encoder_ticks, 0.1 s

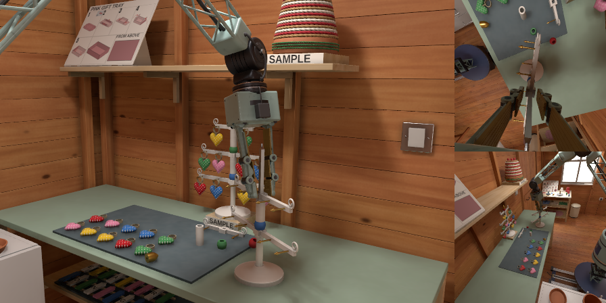R joints 10 37 92 -17 57 118, 803 -214 239, -12 -23 -97, 88 -47 0, 38. Torso joints 157. Base. Camera -80 -737 510, 80 57 -17, 58 -81 1
2157,2474,3089,1856,2695,3395,38,157,0,0,2048

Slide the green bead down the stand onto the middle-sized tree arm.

2158,2472,3089,1856,2696,3394,38,157,0,0,2048
